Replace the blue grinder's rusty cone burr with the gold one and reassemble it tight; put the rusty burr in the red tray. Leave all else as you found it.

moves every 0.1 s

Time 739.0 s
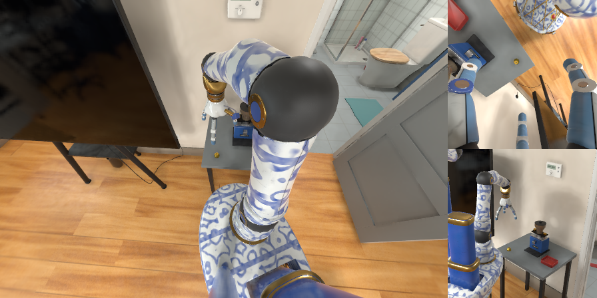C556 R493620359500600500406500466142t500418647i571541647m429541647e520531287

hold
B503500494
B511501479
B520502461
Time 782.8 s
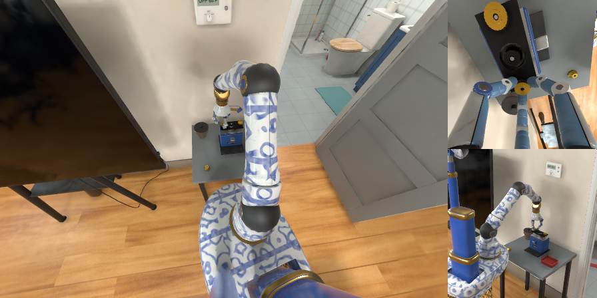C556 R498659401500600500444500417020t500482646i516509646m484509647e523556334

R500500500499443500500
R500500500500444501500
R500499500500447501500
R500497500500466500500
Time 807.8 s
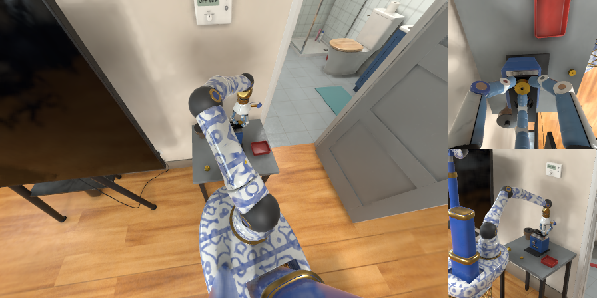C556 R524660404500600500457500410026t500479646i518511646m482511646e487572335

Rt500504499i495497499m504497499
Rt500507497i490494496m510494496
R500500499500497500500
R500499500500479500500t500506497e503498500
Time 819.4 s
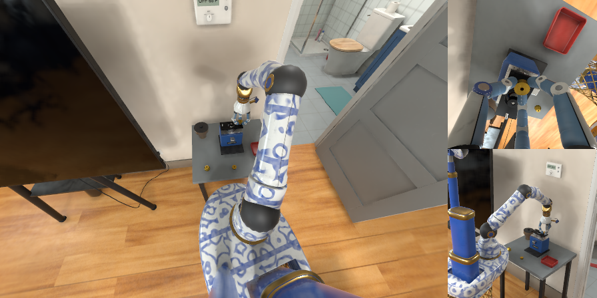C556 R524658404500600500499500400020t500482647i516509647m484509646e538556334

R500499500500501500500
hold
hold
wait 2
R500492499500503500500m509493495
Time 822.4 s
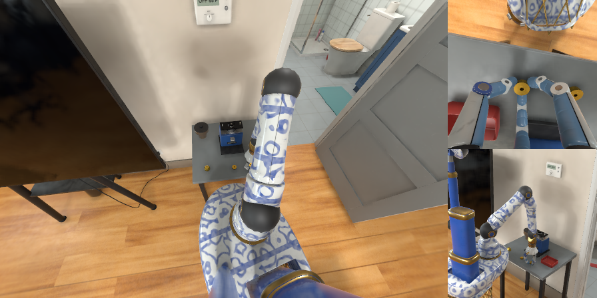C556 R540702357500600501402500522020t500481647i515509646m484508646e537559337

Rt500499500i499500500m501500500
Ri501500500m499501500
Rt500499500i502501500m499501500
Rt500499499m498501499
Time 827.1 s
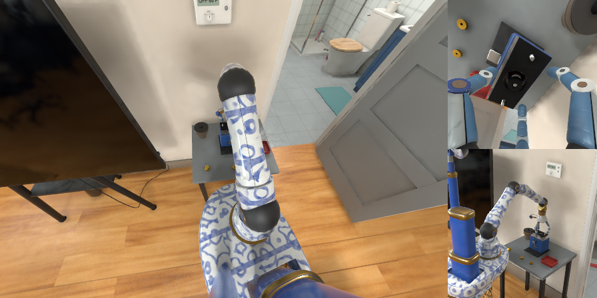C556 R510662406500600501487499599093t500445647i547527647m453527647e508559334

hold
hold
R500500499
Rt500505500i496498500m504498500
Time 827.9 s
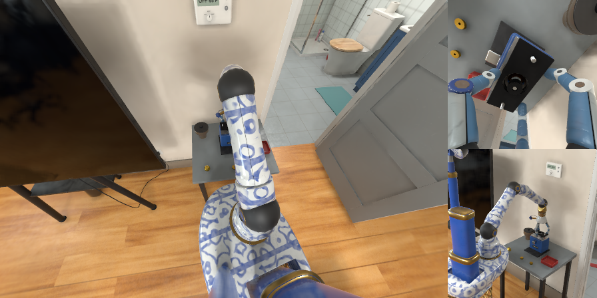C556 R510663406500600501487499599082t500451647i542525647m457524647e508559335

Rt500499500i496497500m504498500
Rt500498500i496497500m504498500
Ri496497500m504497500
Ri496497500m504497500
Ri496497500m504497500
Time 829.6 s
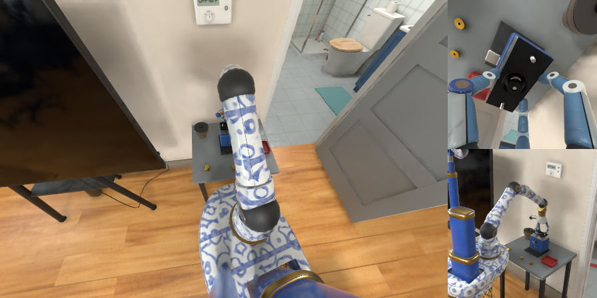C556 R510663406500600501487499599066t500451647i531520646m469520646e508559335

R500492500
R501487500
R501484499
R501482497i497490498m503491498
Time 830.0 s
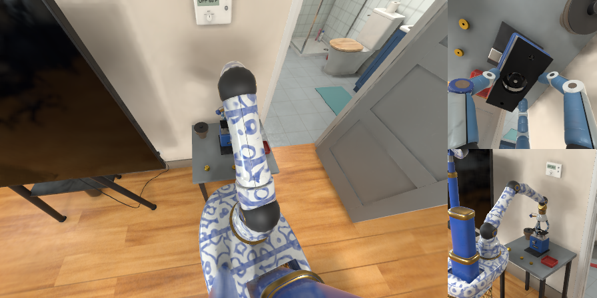C556 R510658406500600501487499599066t500450647i531519646m469519646e509557333

R502481493
R506484484
R511490471m502491498
R515496459499500500500
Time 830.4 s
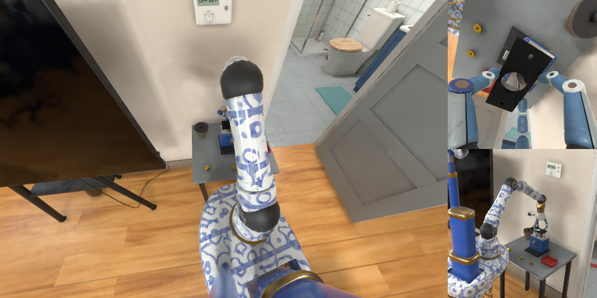C556 R514652397500600501487499599066t500449647i531518646m469518646e510550327

R517500452
R518506450
R518514450
R517523452499499500500e505490483
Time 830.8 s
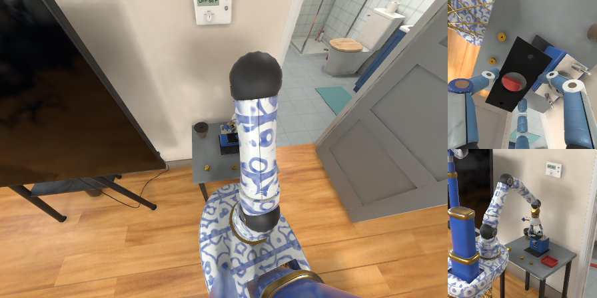C556 R521657376500600501487499599066t500449647i531518646m469518646e515541315

R516530456
R513537463
R510544472
R507549480
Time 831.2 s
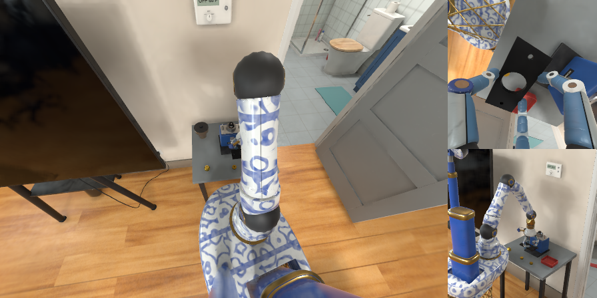C556 R527674362500600501486499599066t500449647i531518646m469518646e516542316

R505551486
R503546491
R502539495
R501530498
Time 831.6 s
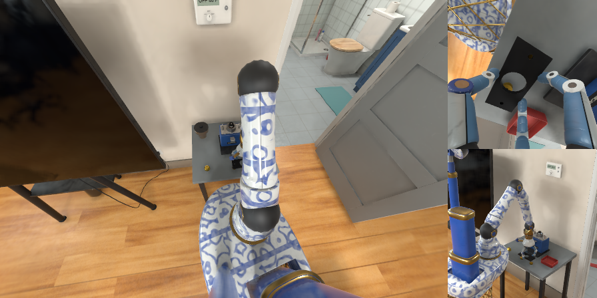C556 R528693359500600500486500599066t500449647i531518646m469518646e520552330

R500521500
R500514500
R500510500
R500507500
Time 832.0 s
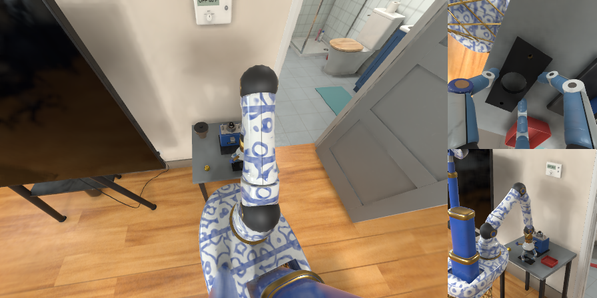C556 R528699359500600500486500599066t500449647i531518646m469518646e522557336

hold
Rt500513498m502492499
hold
hold
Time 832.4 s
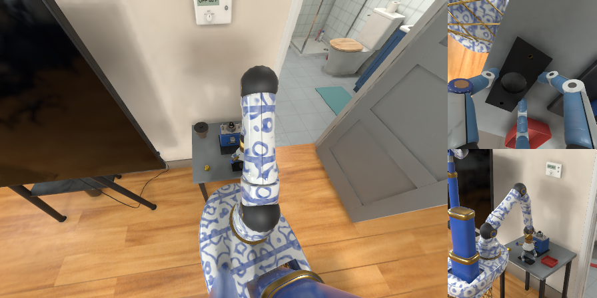C556 R528699359500600500486500599066t500449647i531518646m469518646e522558336

Rt500507499i499496499m501496499
Rt500500501i500499500m501500500
Rt500499500i501500500m499500500
Rt500499500i502501500m498501500
Rt500499500i502501500m497501500
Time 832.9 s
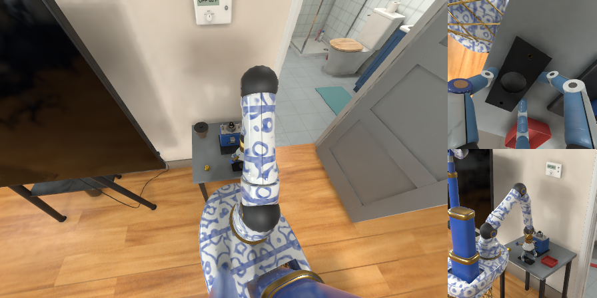C556 R528699359500600500486500599069t500447647i532519646m468519646e522558336

Rt500498500i503501500m497501500
Rt500492500i512506500m488506500
Rt500492500i514508501m486508501
Rt500496499i512507500
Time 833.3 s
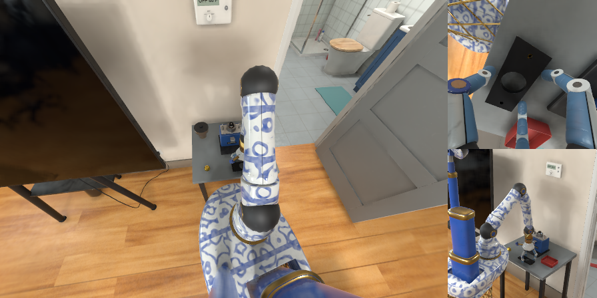C556 R528699359500600500486500599082t500442647i539522646m462522646e522558336

Rt500501500
Rt500504500
Rt500504500
Rt500504500
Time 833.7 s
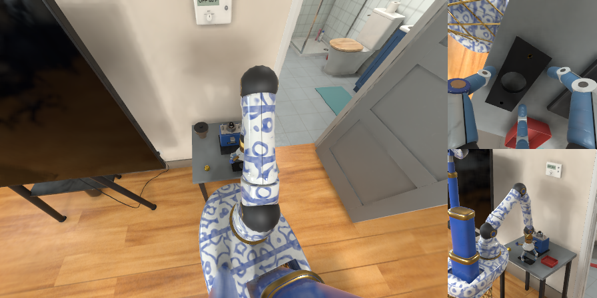C556 R528699359500600500486500599095t500442647i548527646m453527647e522558336

hold
hold
R500494500
R500487500t500502500i497498500m502499500
R500480500500503500500t500507500i495497500m507496500
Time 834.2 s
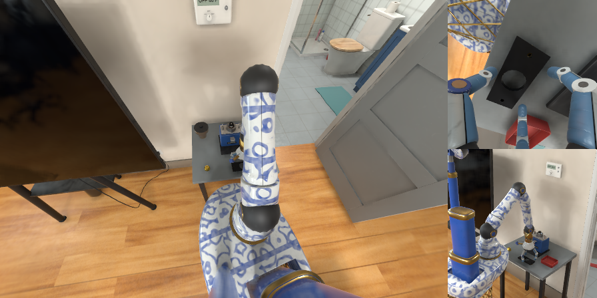C556 R528697359500600500486500599093t500445647i547527646m453527647e522556334

R499474502500508500500t500510500m508495500
R498464506500514500500t500503500i495497500m504498500
R496455510500518500500t500504500i495497500m503498500
R493451516500520500500i497498500m503498499
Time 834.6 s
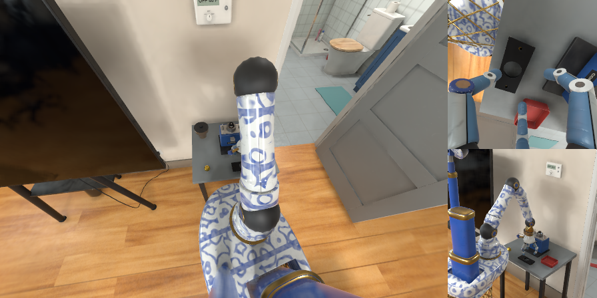C556 R527682361500600501504499600079t500452647i541524646m459524647e516547324

R492451521499521500500t500506499i494497499m508495498
R491454526499522500500t500501500i499500500m501499500
R489457530499522500500
R486463536500522500500i501501501m497502501
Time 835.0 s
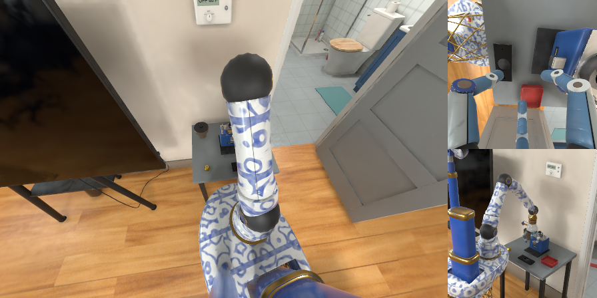C556 R523662371499600501535500594072t500455646i538522646m463521646e510542314

R484469542500522500500
R483478547500522500500
R482485549500521500500
R482493547500520500500
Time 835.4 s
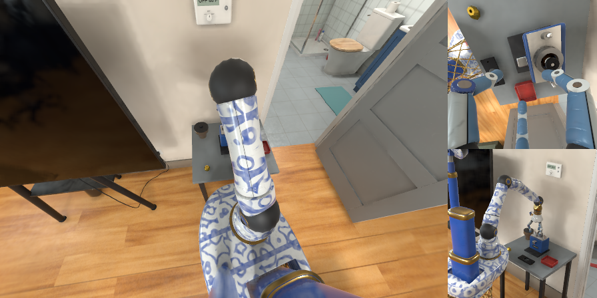C556 R516652390499600500563500578074t500455647i539523647m461522647e504547320

R484499542500519500500
R490506528501516500500
R495510515501511500500
R498508506
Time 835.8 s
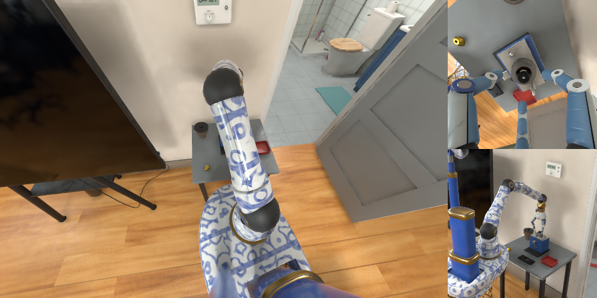C556 R511653402500600500579500562074t500455647i539523647m461522647e500556329

R500504502501502500500
hold
hold
hold
hold
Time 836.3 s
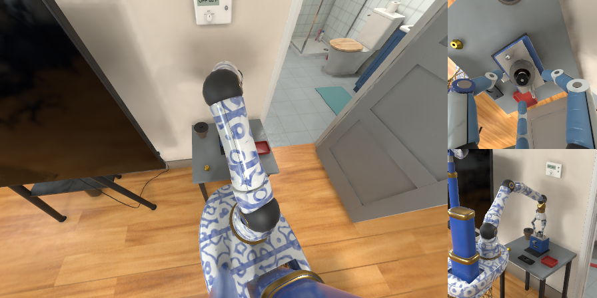C556 R511654402500600501580500560074t500455647i539523647m461522647e500556329

hold
R500508500
R500516501499499500500e495509507
R500522501
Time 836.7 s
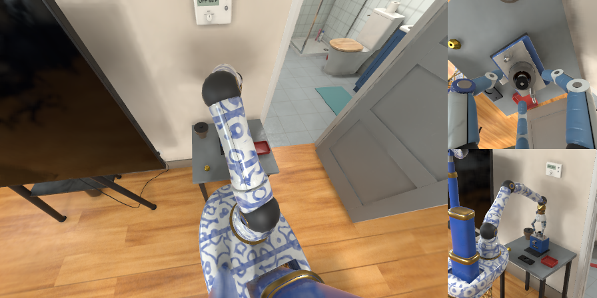C556 R511659403500600500579500561074t500455647i539523647m461522647e499558330

R500522500
R500518499
R500512500
R500506500
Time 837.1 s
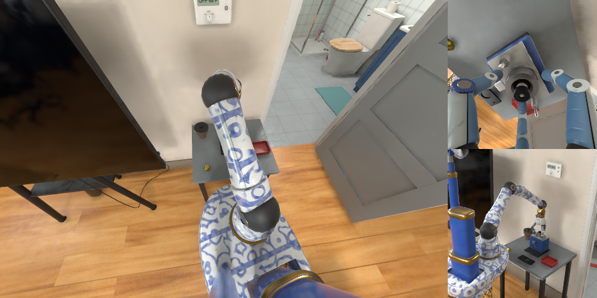C556 R511666403500600500579500561074t500455647i539523647m461522647e498562333

R500502500
hold
Rt500503500i498498500m503499500
Rt500505500i496497500m504497500
Rt500505500i496497500m504497500
Rt500505500i495497500m504497500
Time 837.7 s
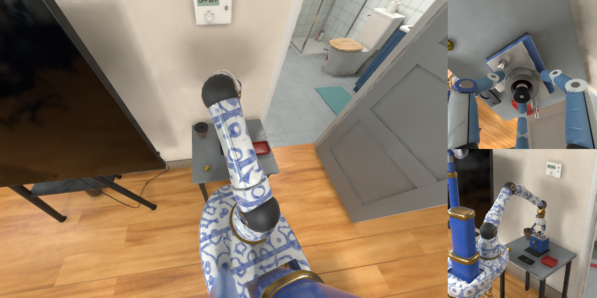C556 R511666403500600500579500561068t500458647i537521647m464521647e498562333

Rt500505500i495497500m505498500
Rt500505500i495497500m505498500
Rt500505500i495497500m505497500
Rt500505500i495497500m501499500
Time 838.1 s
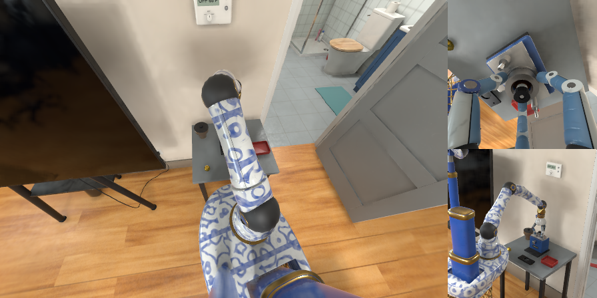C556 R511666403500600500579500561056t500464647i531518647m469518647e498562333

Rt500501500i499499500m501499500
Rt500508498i490495497m510494497
Rt500515495i482490493m520489493
Rt500520493i475486489m526485489
hold
Rm524485489
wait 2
R500494500
R500488500
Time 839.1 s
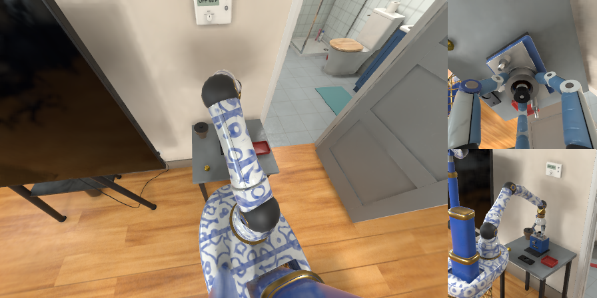C556 R511665403500600500579500561052t500466646i529516647m470518647e498561333

R500484500
R500483499
R500483500
R501483500
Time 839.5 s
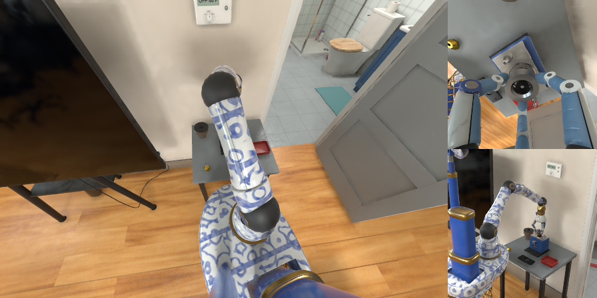C556 R511660402500600500579500561052t500466646i529516647m470518647e499559331

R501484500
R501484500500501500500
R504483502500505500500
R511482506500511500500
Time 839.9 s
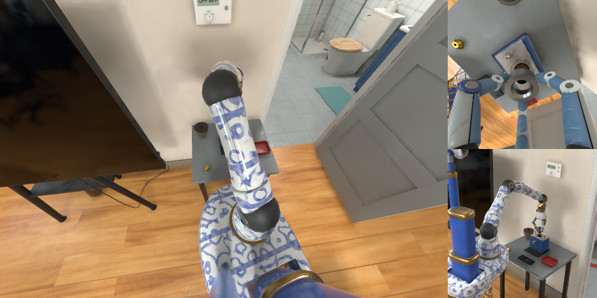C556 R511653403500600500580500560052t500466646i529516647m470518647e500556329

R526488513500516500500
R538496519500520500500
R546502522500521500500
R547505523500522500500
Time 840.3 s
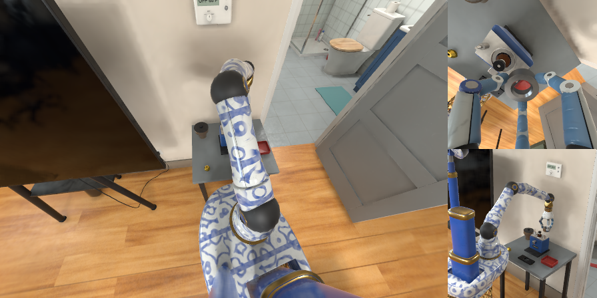C556 R525650410500600500594500535051t500466646i529516647m470518647e505561335

R546512522500522500500
R543520521500522500500
R537531517501522499500
R530539514501522499500
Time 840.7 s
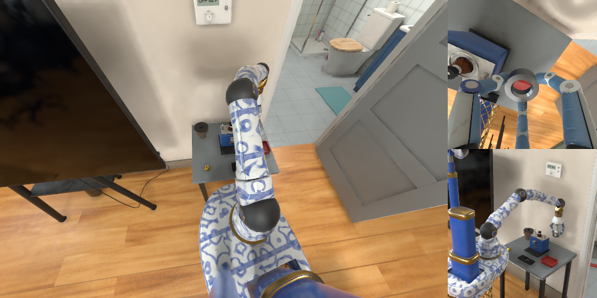C556 R542656418499600499600501507051t500466646i528516647m470518647e514573346

R525544512501522499500i477488490m523484489
R524547512501522500500
R522548511501522500500
R519547509501521500500
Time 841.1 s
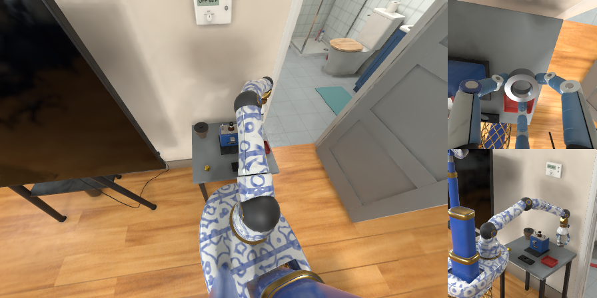C556 R554678424499600499596500471052t500466646i528517646m470517647e522589354

R513545506501520499500
R508540504501517499500
R503530502501512500500
R501519501501507500500e499515502
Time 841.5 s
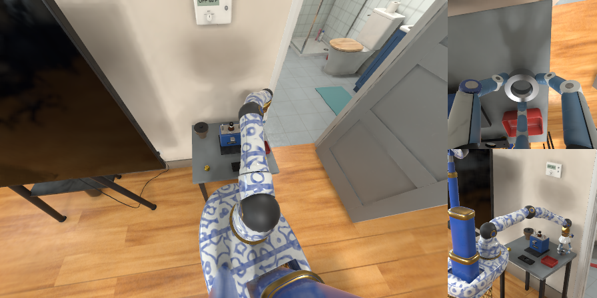C556 R558695425500600499586500449051t500466646i528517646m470517647e526603357

R500512500
R499509500
R500505500501500500500
Ri478486490m524486489
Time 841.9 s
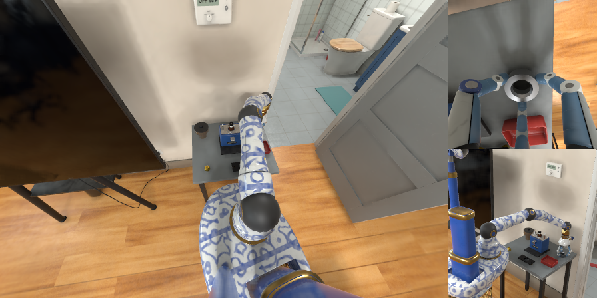C556 R558700425500600500584500446051t500466646i528517646m470517647e526606357

hold
hold
R500499500t500510497i488493496m512492496
Rt500499500i499500500m500499500
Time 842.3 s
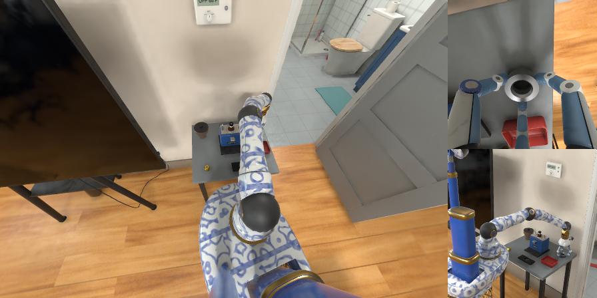C556 R558700426500600500584500447052t500466647i529516646m470517647e526606357

Ri500501500m499500500
Rt500499500i501501500m499500500
Rt500499500i501501500m499501500
Rt500498500i502501500m498501500
Rt500491500i508505500m493504500
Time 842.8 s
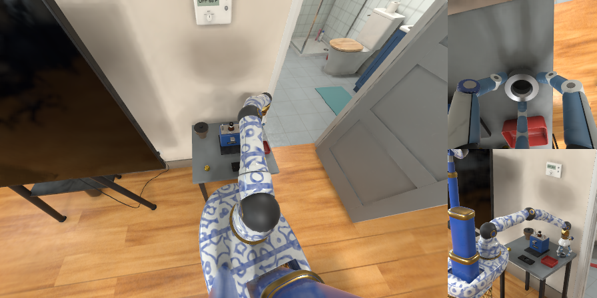C556 R558699426500600500585500447059t500462647i531518647m467519647e526606357

Ri508505500
Rt500494500
hold
hold
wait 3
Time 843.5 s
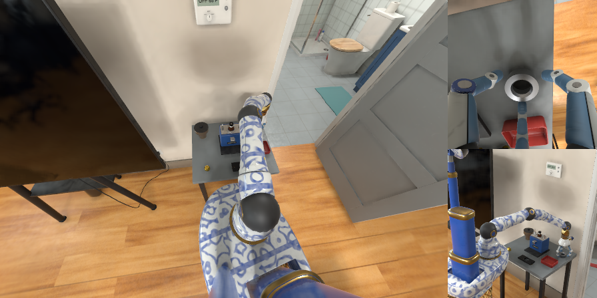C556 R558699426500600500585500447074t500455647i538523647m461522647e526606357

R500494500
R500488500t500503500i498498500m503499500
R499482500500502500500t500509500i493495500m508496500
R499478499500506500500t500512500i490494500m511494500
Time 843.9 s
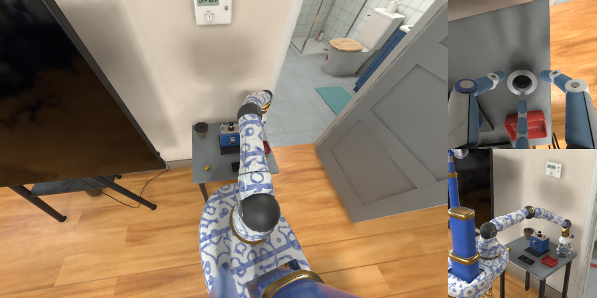C556 R557694426500600500583500445064t500460647i535520647m465520647e525603357

R496469498500511500500t500512500i489494500m511494500
R492460496499516500500t500508500
R485454493499519500500t500506499i492496498m507496498
R481453490499520500500t500502500i498499500m502498500
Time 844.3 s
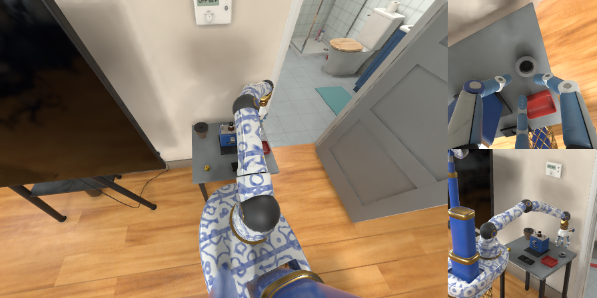C556 R553677424500600500568500427041t500471646i525515646m475515646e520591354

R477453489500521500500t500503499i496498499m504498499
R476454488499521500500t500509497i489493496m511493496
R474456487499521500500t500502499i498498499m502499499
R470460485499521500500t500507498i491495497m509495497e472476482
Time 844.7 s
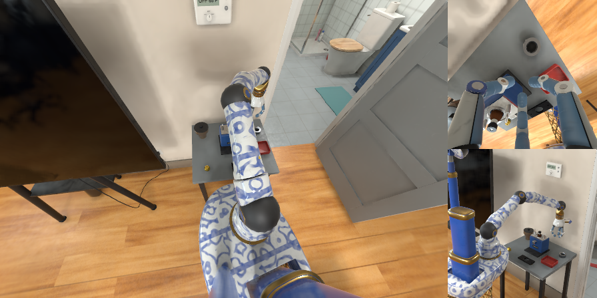C556 R543658418500600501543501410029t500476645i519511644m481511644e510577348

R463471482499522500500t500497502i505503502m495503502
R456482479499522500500
R453490477499521500500
R452494477499521500500
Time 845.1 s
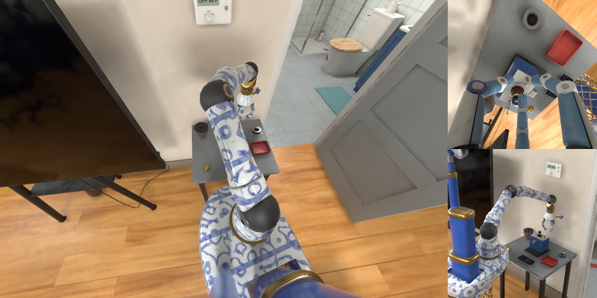C556 R525651410500600501512501401035t500474646i522513646m478513646e496569338

R456498479499520500500
R462502481499519500500
R475507487499514500500
R488509494499509500500
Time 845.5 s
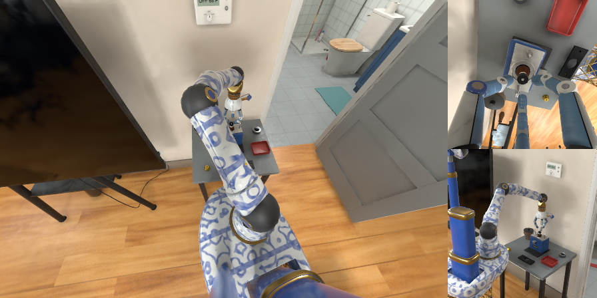C556 R511652403500600501488501401036t500474647i523513646m477513646e485566329

R496507498499505500500
R498503500
hold
hold
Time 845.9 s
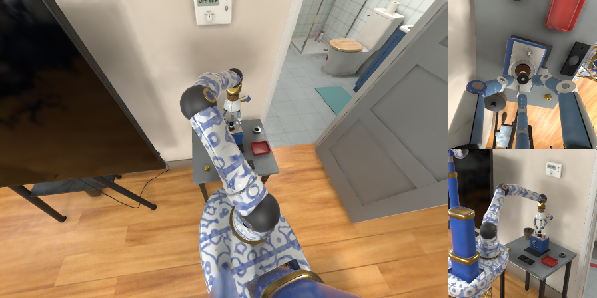C556 R510654403500600500485500401036t500474647i523513646m477513646e484567329

hold
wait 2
R501504499500508500500
R501508499500514500500e494508502
R501512499500512500500
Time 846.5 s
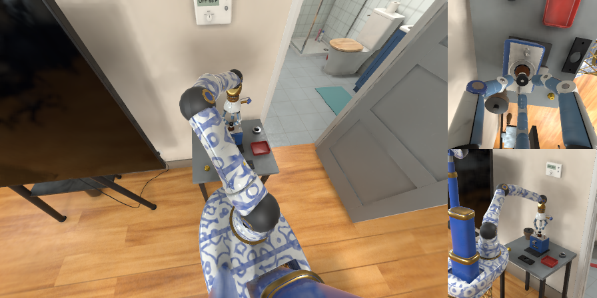C556 R511655402500600500475500403036t500474647i523513646m477513646e483569330

R501513500500506500500
R501511500
R500508500
hold
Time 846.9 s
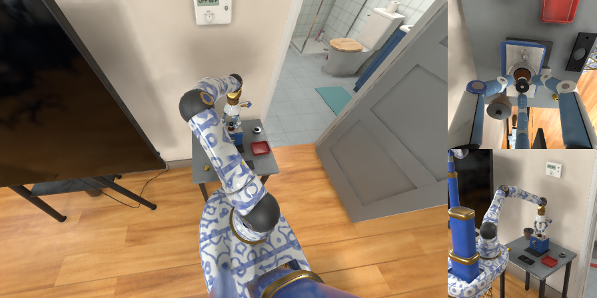C556 R511660402500600500470500405036t500474647i523513646m477513646e482571331

hold
R500500500
Rt500505500i497498500m503498500
hold
Rt500505500
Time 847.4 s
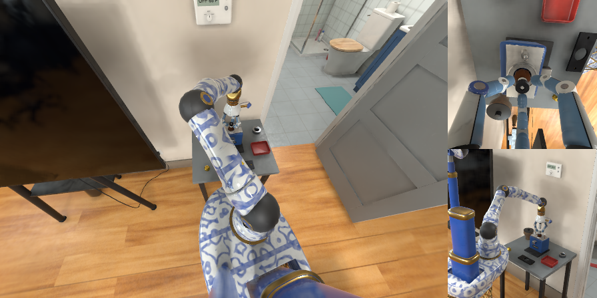C556 R511661402500600500470500404031t500477647i521512646m479512646e482571331

Rt500505500i497498500m503498500
Rt500505500i497498500m503498500
Rt500505500i497498500m503498500
Rt500500499i497498501m503498501
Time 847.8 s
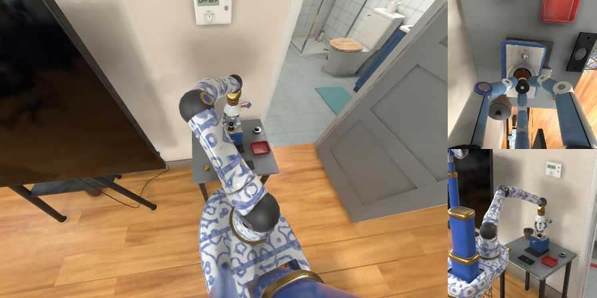C556 R511660402500600500470500404023t500482647i518510646m482510646e482571331

R500500499t500499500i497498501m503498501
Ri496498500m499500500
Ri495497499
Rt500504499i495498498m506497498
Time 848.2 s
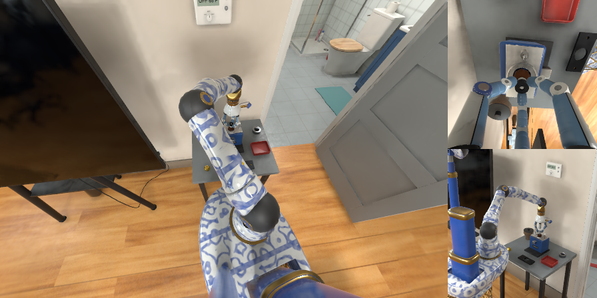C556 R511661402500600500470500404022t500481647i515509647m482510647e482571331

Rt500509496i490495495m512494495
Rt500508496i491495495
Rt500509496i490494494m511493495
Rt500510495i488492493m512492493
Ri487492493m513491493
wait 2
R500499500500477500500
